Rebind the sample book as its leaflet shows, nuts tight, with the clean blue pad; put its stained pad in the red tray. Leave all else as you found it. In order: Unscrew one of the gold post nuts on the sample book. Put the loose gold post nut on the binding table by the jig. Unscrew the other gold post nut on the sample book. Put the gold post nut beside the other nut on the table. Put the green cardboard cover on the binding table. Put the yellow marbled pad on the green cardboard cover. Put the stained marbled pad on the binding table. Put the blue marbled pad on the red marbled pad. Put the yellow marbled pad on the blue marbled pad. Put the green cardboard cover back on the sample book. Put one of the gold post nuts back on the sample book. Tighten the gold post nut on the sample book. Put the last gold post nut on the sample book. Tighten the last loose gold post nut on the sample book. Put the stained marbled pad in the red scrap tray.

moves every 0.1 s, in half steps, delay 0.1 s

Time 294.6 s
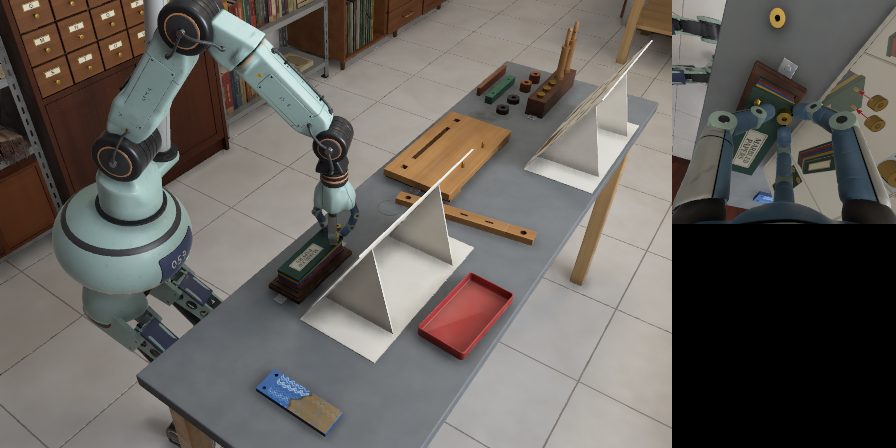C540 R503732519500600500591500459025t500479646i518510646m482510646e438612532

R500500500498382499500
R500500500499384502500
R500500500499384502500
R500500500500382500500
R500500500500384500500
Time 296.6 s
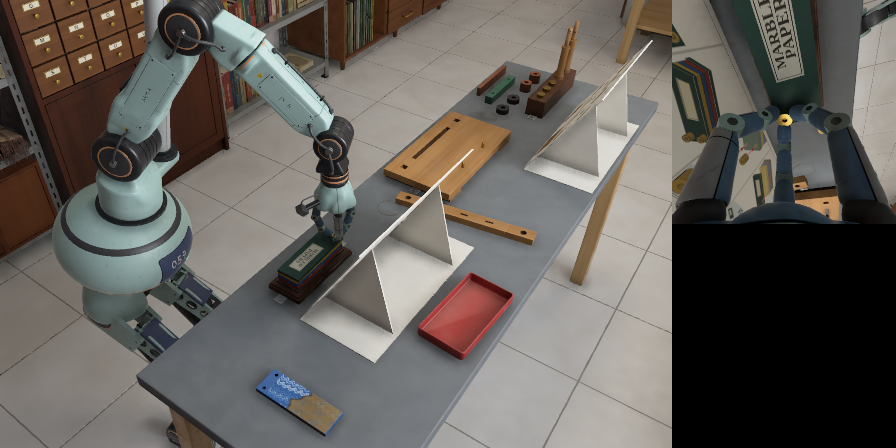C540 R503732519500600500483500599013t500486646i513507646m487508646e439612532

Rt500509496i492496495m510494494
Rt500512495i489494493m514492493
hold
R500500500500506500500t500509495
R500500500500540500500
R499500502500576500500t500509496m512492493
R499500502500590500500t500509496i488495494
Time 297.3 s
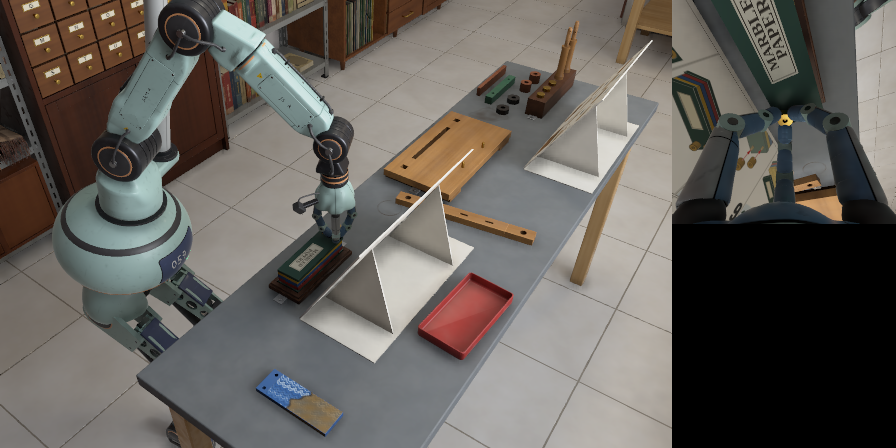C540 R503732519500600500511500599012t500487646i513506646m488509646e439612532

R500500500500594500500t500511495i486495493m513489492
R500500500502594501500t500512493i484494491m515488490
R500500500502596501500t500513493i483494490m516488489
R502500501500596500500i483494491
R502500501500596500500
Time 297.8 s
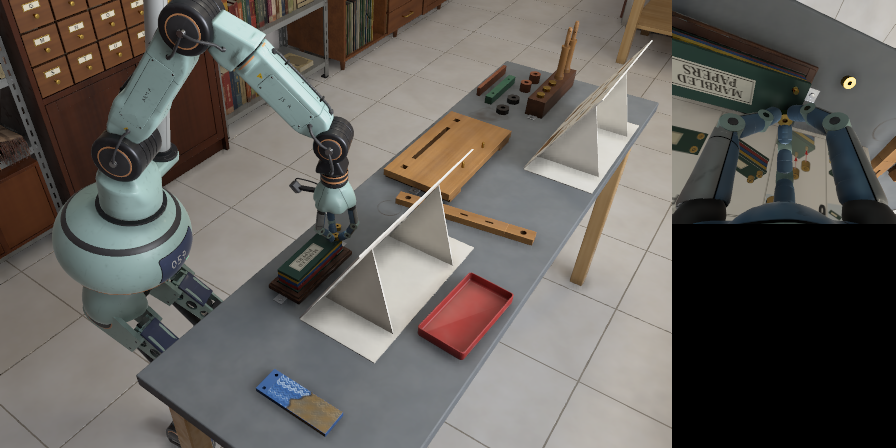C540 R503732519500600500584500554011t500488646i513506645m488508646e439612532

R500500500500596500500
R500500500500594500500
R500500500500594500500t500512494i483495491m515487490
R501500498501594498500
R501500498501596498500
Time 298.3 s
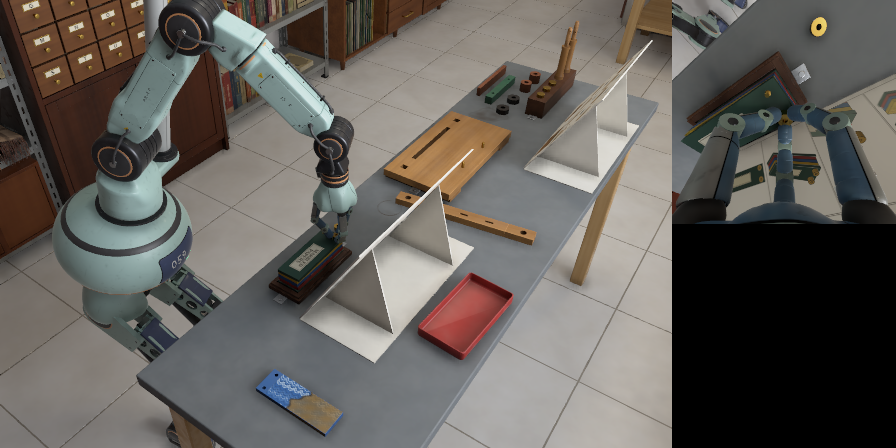C540 R503732519500600500595500468011t500488646i513506645m488508646e439612533

R498500499502590501500
R498500499502572501500
R500500500500554500500t500510495i485497492m512488491
R500500500500544500500t500508496i487499494m510489493
R500500500500542500500
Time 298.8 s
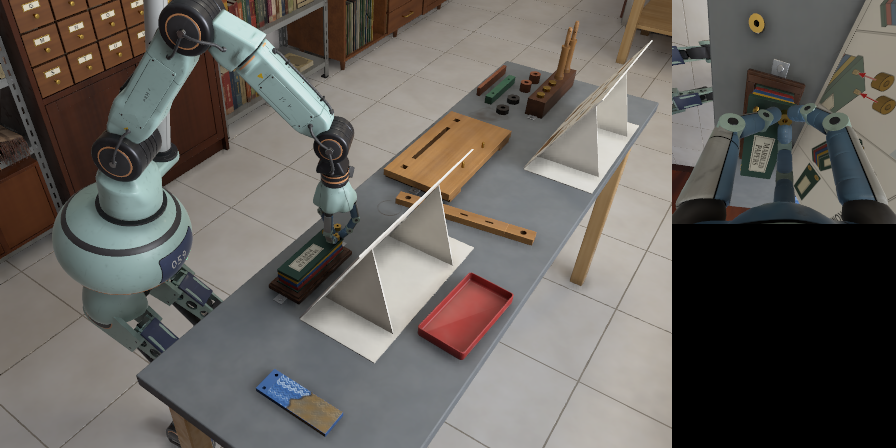C540 R503732519500600500557500418011t500487646i513506645m488508646e439613532

R498500499500542500500
R498500499500542500500m510489493
R500500500500544500500
R500500500500544500500t500510495i485498493m512488492
R498500499500542500500t500508496i487499494m510489493
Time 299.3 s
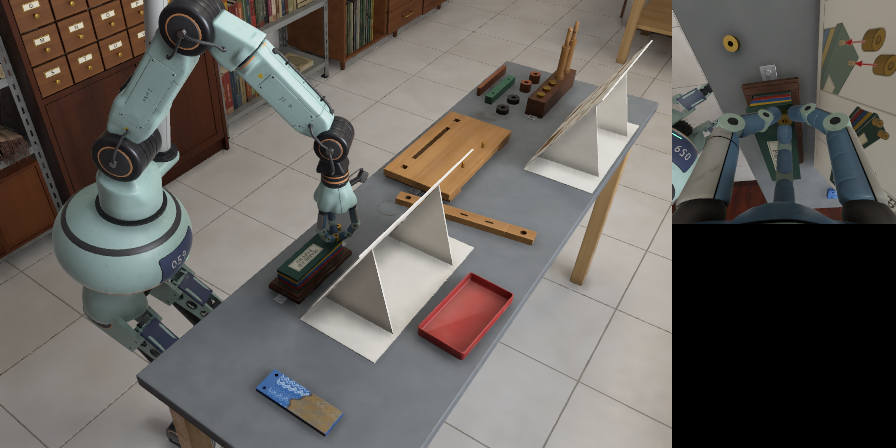C540 R503732519500600500521500402012t500487646i513506645m488508646e439613532

R498500499500542500500t500509496i486499494m511488493
R498500499500542500500t500511495i484498492m512487491
R498500499500540500500t500512494i482497491m514486490
R498500499500532500500i481497490m514486489
R500500500500498500500
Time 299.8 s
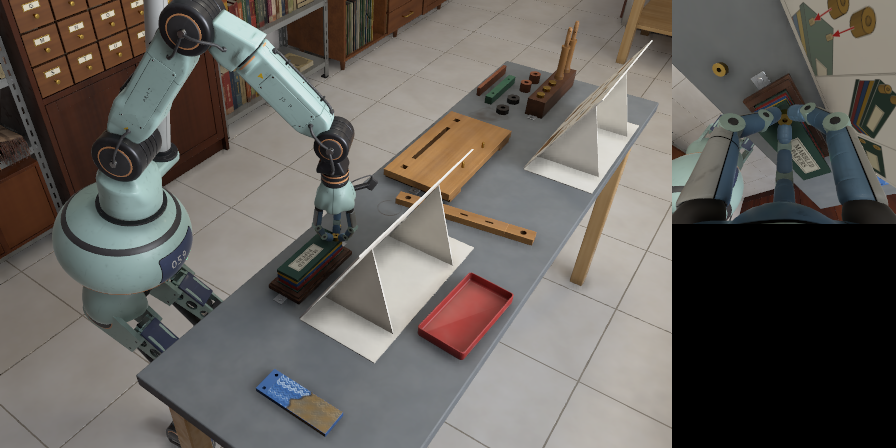C540 R503732519500600500485500401011t500487646i513505645m488508646e439613532

hold
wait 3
Rt500511494i485495492m514488491
Rt500505498i492499497m506494497
Rt500499500i500501500m499500500
Rt500497500i502502500m498501500
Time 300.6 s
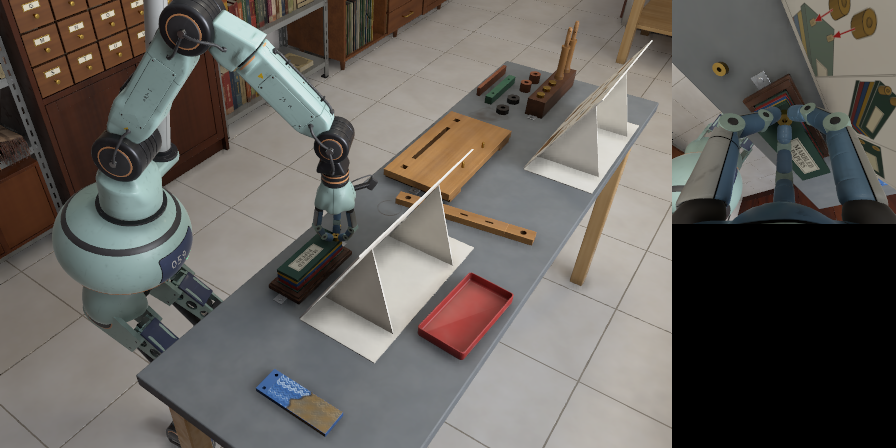C540 R503732519500600500491500400013t500487646i514506646m487508646e439613532

Rt500496500i503503500m496502500
Rt500490500i507505500m493504500
Ri507506501
Ri504503501m496502500
Rt500499500
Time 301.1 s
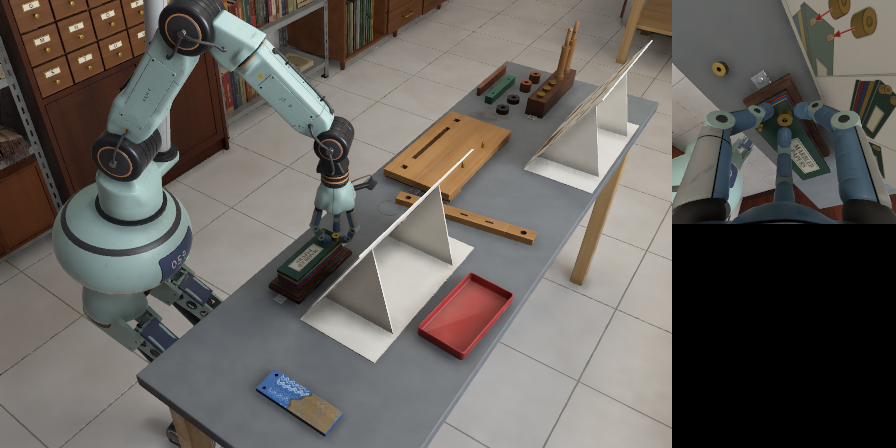C540 R503732519500600500491500400031t500476646i521512646m480512646e439613532

R500490500m499500500
R500476500
R501470512500476500500
R500474525500442500500
R501484537500414500500
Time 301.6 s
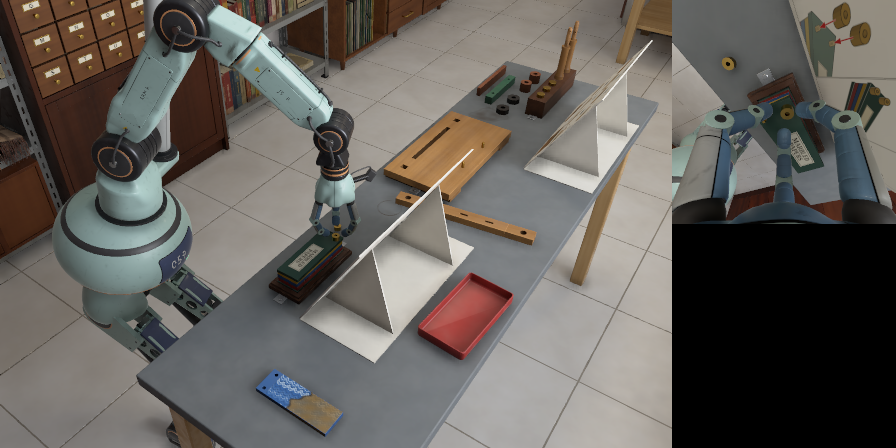C540 R503727522500600500511500401032t500476646i521512647m479512646e436610534

R503492545500398500500
R502498547500392500500
R501500548500388500500
R501502548500388500500
R501502548500390500500
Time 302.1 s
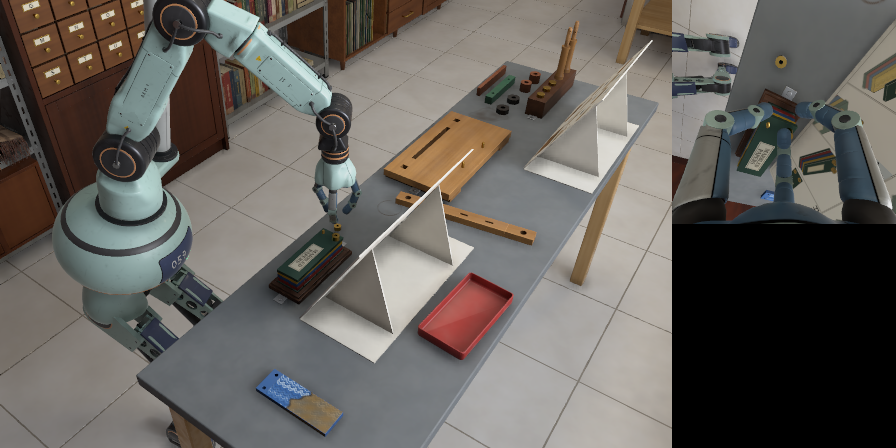C540 R504726534500600500590500456032t500476646i521512647m479512646e435609538

R504512548500390500500
R504528548500390500500
R502552535499418502500
R499568518500458500500
R499558506502482501500
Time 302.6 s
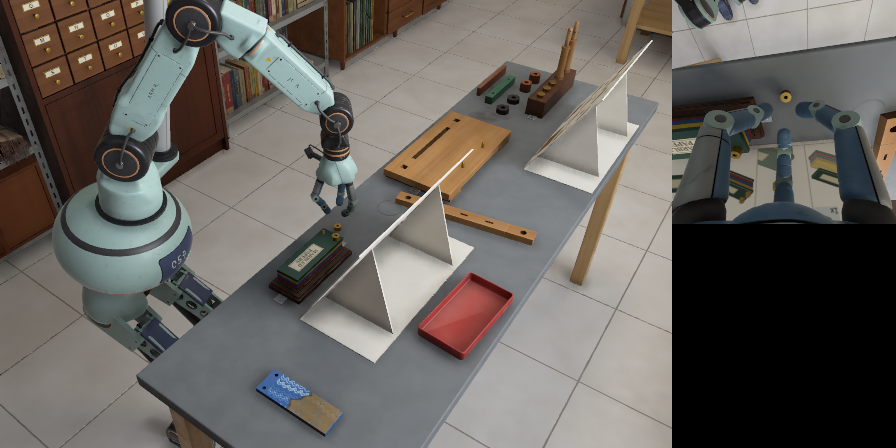C540 R504737544500600499594500534032t500476646i521512647m479512646e441613541

R500532500
R500512500
hold
hold
R503514499t500502500i498499500m502499500
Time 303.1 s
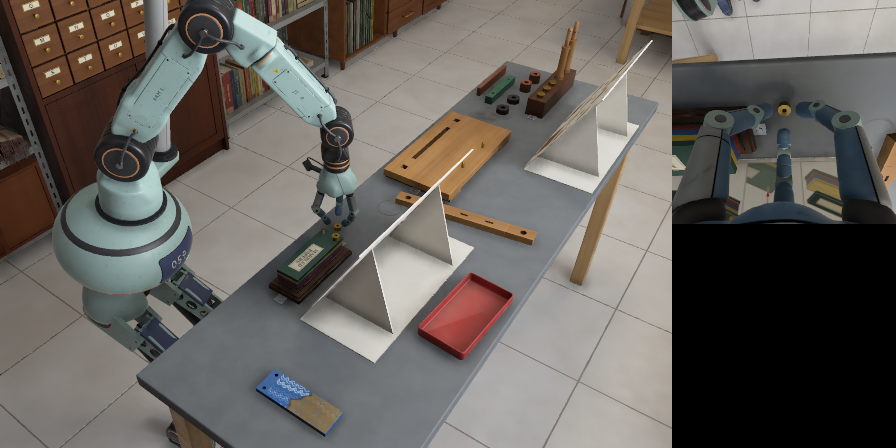C540 R504741545500600500593500536032t500476646i521512647m479512646e444615541

R503528499t500502499i497498499m503498499
R500528500t500506498i492496497m507496497
R500520500t500501499i498499499m502499499
R500510500t500504499i495497498m505497498
R500504500t500499501i501501501m499500501
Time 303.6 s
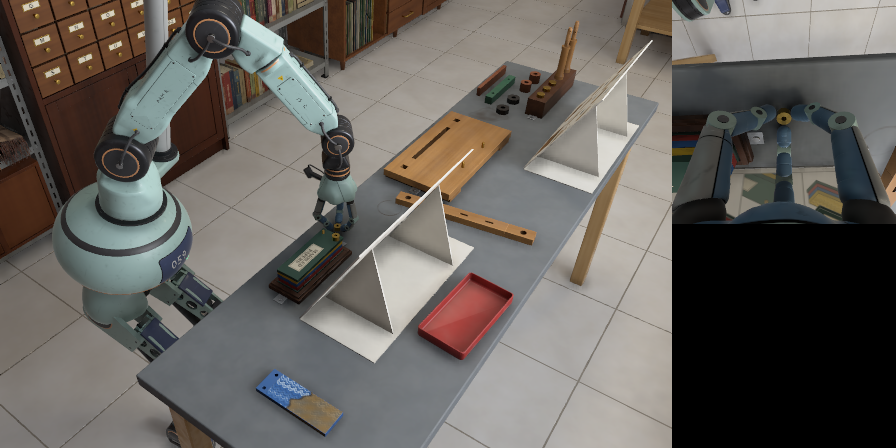C540 R504746545500600500593500536021t500481645i516509645m484509645e447618541

Rt500502500i496498499m504498499
Rt500497502i504502502m496502502
Rt500502501i499499502m501500502
Rt500503501m501500502
R500502500t500505500i497498500m503498500
Rt500505500i495498500m504497500
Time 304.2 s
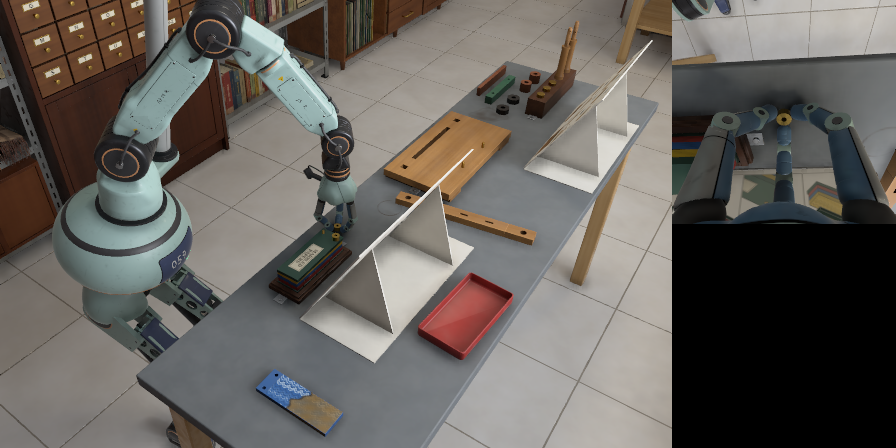C540 R504747545500600500593500536017t500484647i514508647m486508647e448618541

Rt500502499i496498499m503498499
Rt500505497i492496496m507496496
Rt500508495i488493493m512493493
Rt500509496i488493493
hold
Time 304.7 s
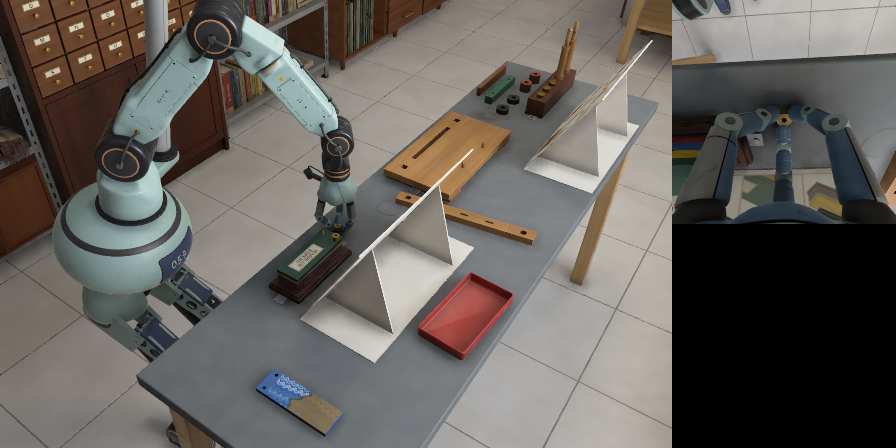C540 R504747545500600500593500536012t500486646i512507646m488506646e448618541

Rm511495494
R500496500
R500480500
R500458500
R500438500
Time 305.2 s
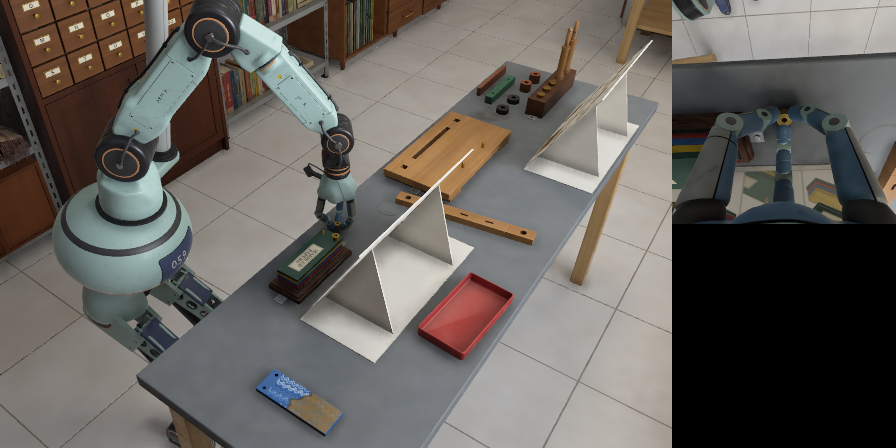C540 R504744545500600500593500536012t500486646i512507646m488507646e447617541

R498424499500496500500
R495420493500472500500
R491426486500442500500
R491454479500420500500
R488484475499406502500
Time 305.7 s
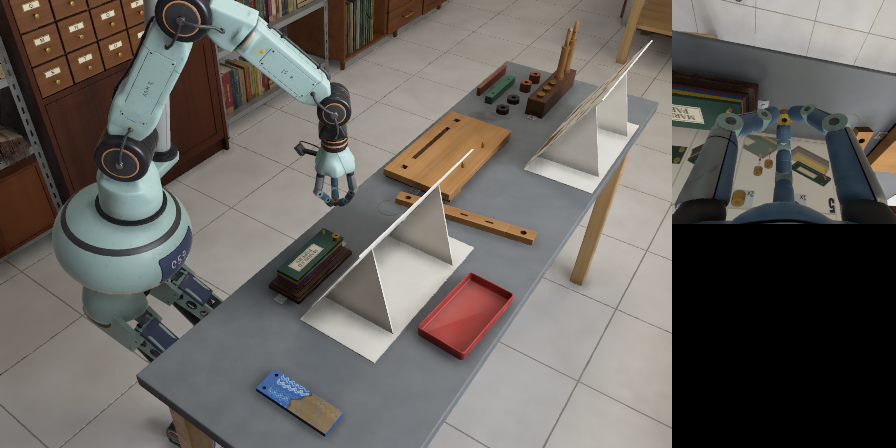C540 R503724542501600500573499568012t500486646i512507646m488507646e433608540

R487498473499400502500
R487500473500396500500
R487500473498396499500
R486500475498398499500
R486500475498398499500
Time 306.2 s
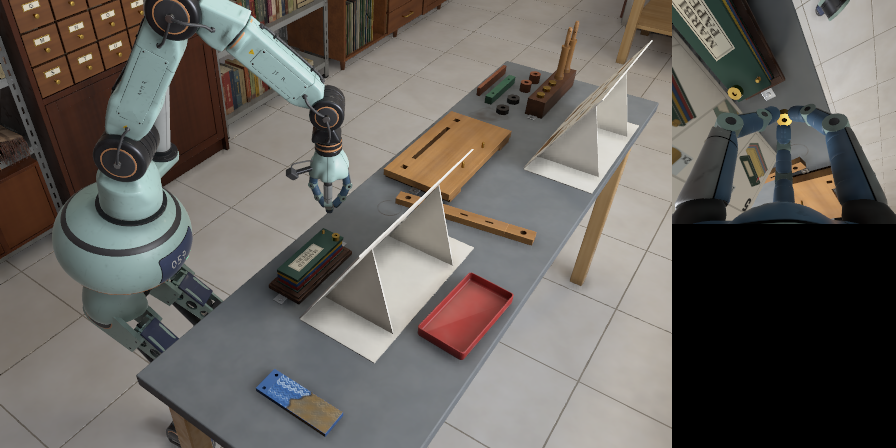C540 R499724535500600500486500599012t500486646i512507646m488507646e431607538

R487500473497398501500i489492493m511496495
R487500473499396502500
R488502475500400500500
R489506478500414500500
R492508482498432499500
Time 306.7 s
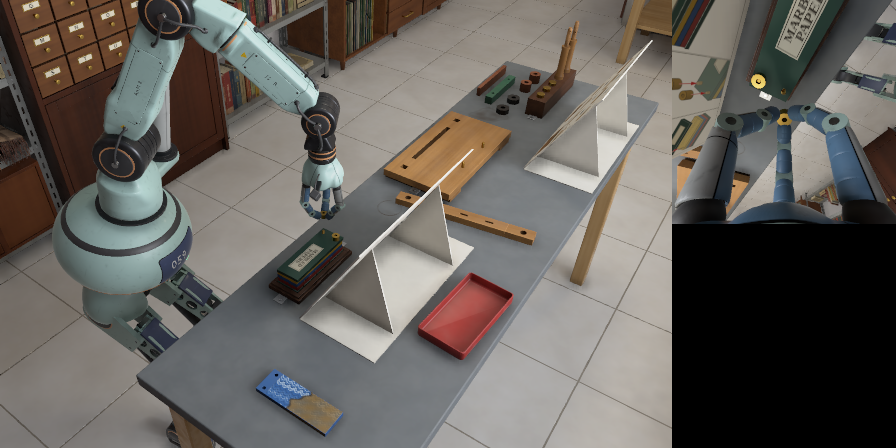C540 R496724528500600500414500551012t500486646i513506646m488507646e429606536

R496510491498460499500
R499510497
R500508500
Ri487494493m510495495
hold
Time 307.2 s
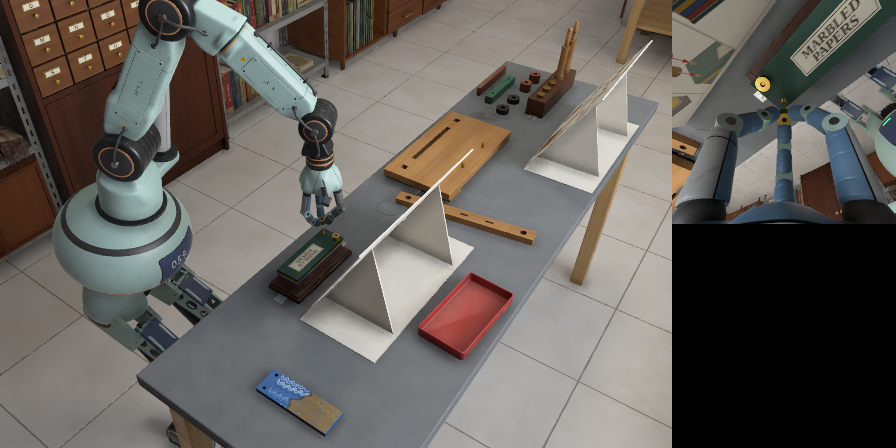C540 R496726526501600500406501535012t500486646i513506646m488507646e430607536

hold
hold
R504508493
R505518487
R504520488
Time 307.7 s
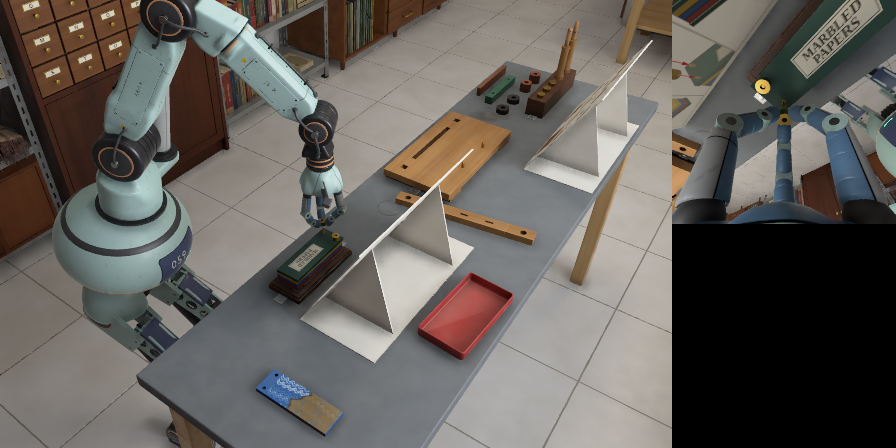C540 R496728525500600500406500535012t500486646i513507646m488507646e431608535

R503514495500500500500
hold
R500502500
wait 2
R500502500
R500504500
